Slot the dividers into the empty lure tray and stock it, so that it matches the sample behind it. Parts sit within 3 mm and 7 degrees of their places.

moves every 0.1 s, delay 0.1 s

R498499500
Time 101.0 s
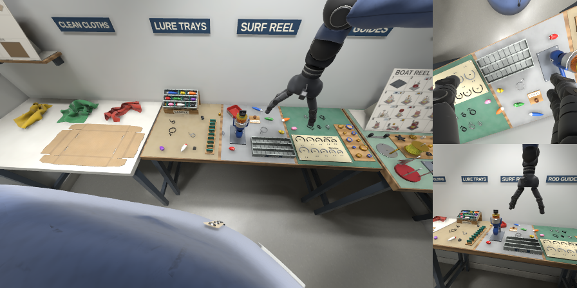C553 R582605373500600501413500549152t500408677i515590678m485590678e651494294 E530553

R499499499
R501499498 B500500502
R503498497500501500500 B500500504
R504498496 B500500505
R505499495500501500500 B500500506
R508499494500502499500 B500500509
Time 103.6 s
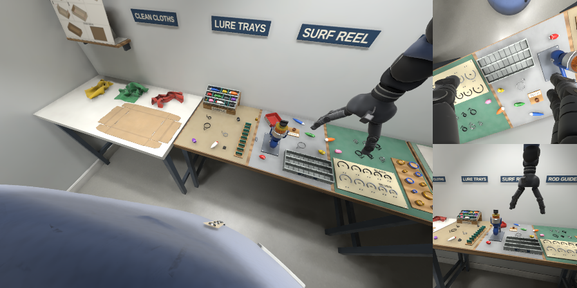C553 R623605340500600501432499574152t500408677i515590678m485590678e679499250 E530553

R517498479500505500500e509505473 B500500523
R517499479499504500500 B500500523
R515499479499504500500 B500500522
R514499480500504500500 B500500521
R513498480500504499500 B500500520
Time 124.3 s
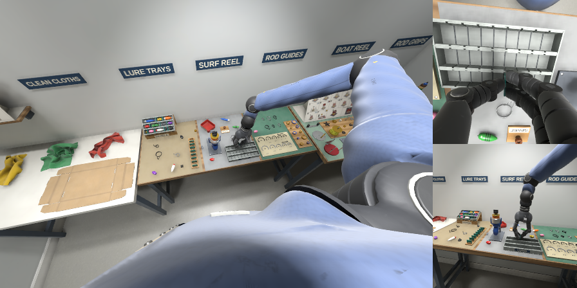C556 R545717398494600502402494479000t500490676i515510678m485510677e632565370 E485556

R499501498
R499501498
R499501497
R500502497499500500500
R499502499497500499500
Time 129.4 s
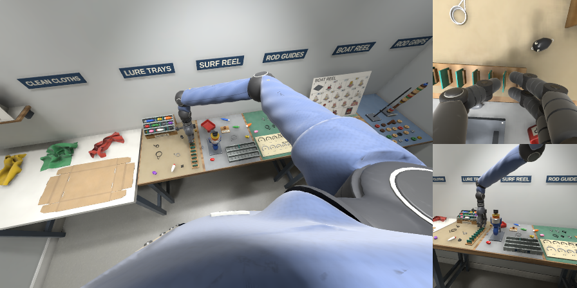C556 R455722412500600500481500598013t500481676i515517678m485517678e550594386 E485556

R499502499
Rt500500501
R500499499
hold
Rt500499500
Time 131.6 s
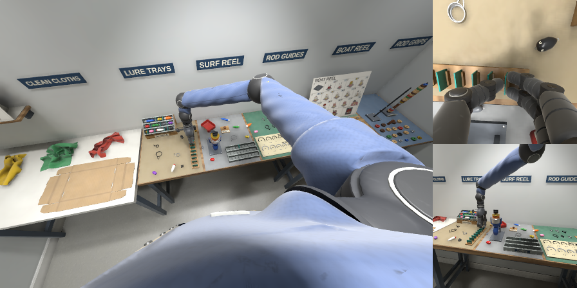C556 R455723411500600500481500598001t500488677i515512678m485512678e550594385 E485556

R500490499t500502499i500498499m500498499
R501482500t500505496i500495497m500496497
R506475507500497500500t500508495i500492496m500493496e505483506
R513475515501494500500
R523480528501488500500t500508497
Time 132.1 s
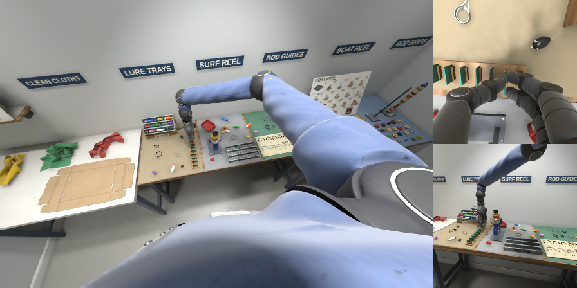C556 R457715414500600500478500597000t500490676i515510677m485511677e555587388 E485556

R533487538501483500500i500494498
R538493543501480501500
R542497543502479501500e522485503
R546498537503480501500e527484502
R551497531503479500500
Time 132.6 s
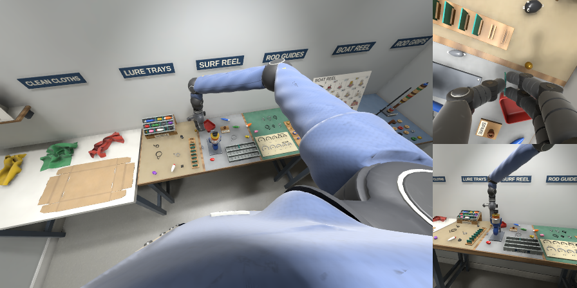C556 R477711435498600503446497584000t500490676i515511678m485511677e568578389 E485556

R556499520503479500500
R559498513503479500500e543489496
R561498504503479500500e547485494
R561498496502479500500
R560498489502480499500
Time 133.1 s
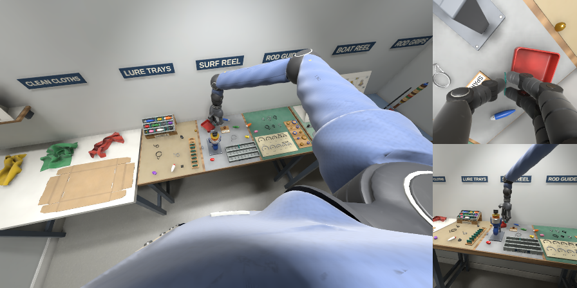C556 R509710443496600507418493556000t500490676i515511678m485511677e594570386 E485556

R559499483503480499500
R555499475503479499500e553487481
R551498466502479499500e550485480
R543498458502479499500e549489477
R538499452502480499500e545494476
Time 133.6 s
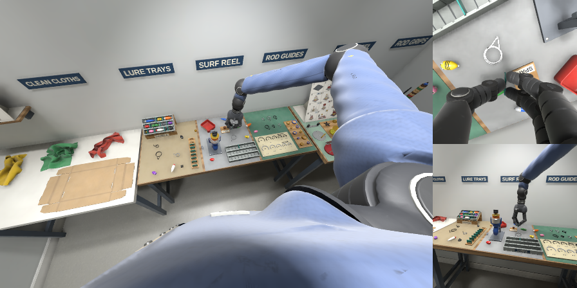C556 R538710430495599510402493520000t500490676i515511678m485511677e623563376 E485556

R532499450502481499500e541494476
R527501452502482499500e534496478
R521503458502484499500
R516504467502487499500
R511508477501491499500
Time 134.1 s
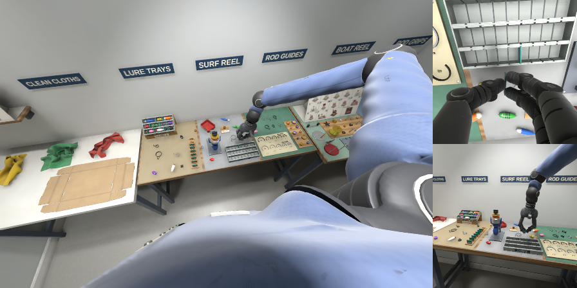C556 R553712407493599513401495486000t500490676i515511678m485511677e641561364 E485556

R506510486500495499500e509511492
R503508493e506512494
R501503497e507509494
R500500498e505505496
hold
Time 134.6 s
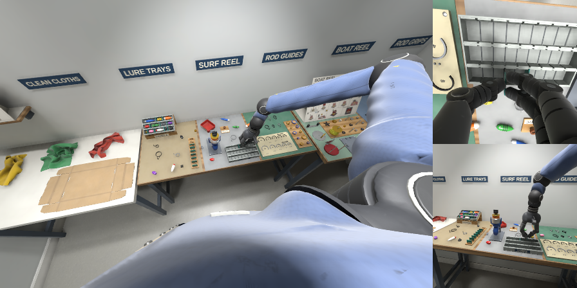C556 R556716401493599513402496480000t500490676i515511678m485511677e644565361 E485556

R499498498500500500500
hold
hold
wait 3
R499498500
hold
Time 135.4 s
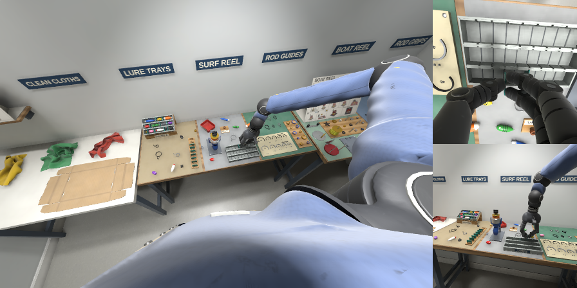C556 R556716401493599513402496480000t500490676i515511678m485511677e644565361 E485556

hold
hold
R501500498499499501500
R501500497498499501500
R501500497
R499500498
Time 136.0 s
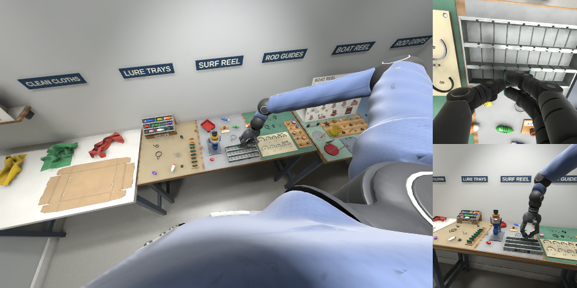C556 R557716401492599511402494479000t500490676i515511678m485511677e644565361 E485556

R499502498
R499502498
R500502498
R500501497
R499501497498500500500
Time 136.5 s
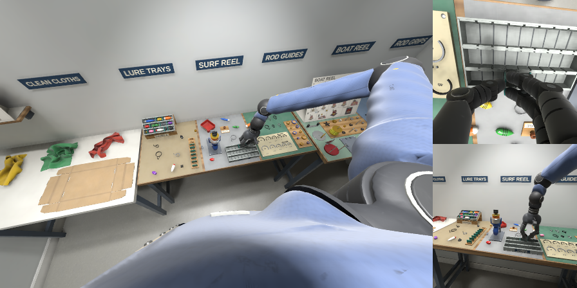C556 R557718401492599511402494479000t500490676i515511678m485511677e644566361 E485556

R499501499497500500500
R499501501494500499500
R499500502493500498500
R499499502495500498500
hold
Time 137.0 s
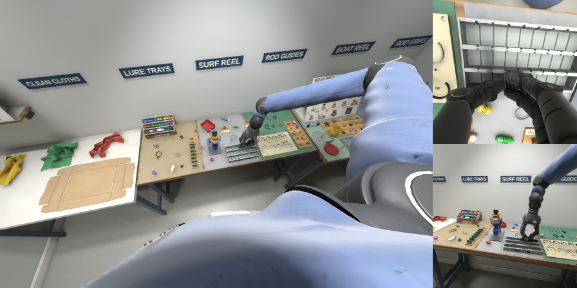C556 R557719401493600502402494479000t500490676i515511678m485511677e640567364 E485556

R499498499500500500500
hold
hold
R499499499t500505498i500494498m500496499
R499500499t500502499i500498499m500498499
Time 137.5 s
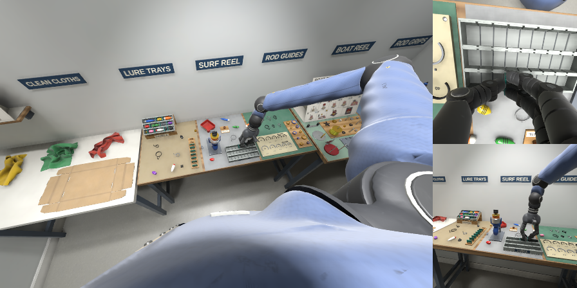C556 R557719401493600501402494479000t500490676i515511678m485511677e640567365 E485556

Rt500499500i500501500m500501500
Rt500498500i500503500m500502500
Rt500497500i500504500m500503500
R499496499t500496500i500504500m500504500
R496487502t500495500
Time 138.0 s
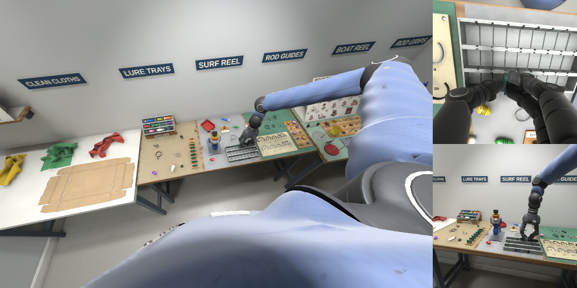C556 R557719401494600501402494479003t500487676i515514678m485513678e640567364 E485556

R491478506500502500500i500502500
R477478516500509500500t500497500e483494513
R463484527499515500500i500501500m500501500e469499522
R454491534499519499500e458505527
R450496537499521499500e453509527
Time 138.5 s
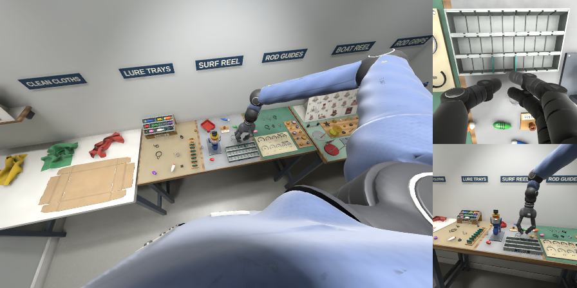C556 R545711411493600502400493495011t500482676i515516678m485516678e628565373 E485556

R449498537499521500500e451511525
R448498538500521500500
R449498537500522499500
R449498536500522499500
R448498536500521499500e442513516
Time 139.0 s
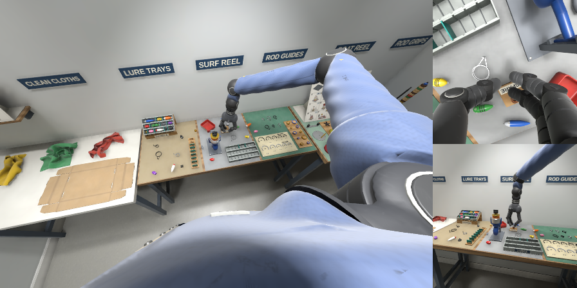C556 R517711432495600502407495536012t500482676i515517678m485517678e599572384 E485556

R448498535500521499500e438514514
R443498525500522500500e439514511
R441499509500521499500
R443498487500521499500
R448498468500522499500
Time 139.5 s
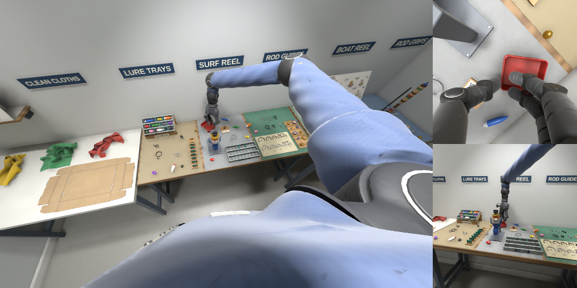C556 R488711444497600501429497570012t500482676i515517678m485517678e570579389 E485556

R456498454500522499500e478515498
R462498448500521499500e482514498
R466499449500520499500e484515497
R467502452499519499500e481518496
R471502460499516499500e480516496
